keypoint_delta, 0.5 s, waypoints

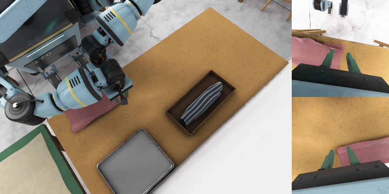R -141 730 313, -2 100 -3, -80 -3 -60, 40. L -219 730 427, -2 100 0, 80 1 60, 40. Base. Camera 796, -4 92 39, 100 4 0

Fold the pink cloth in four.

R499555517495501497496498496 L510555495496502496496498495 B500500500
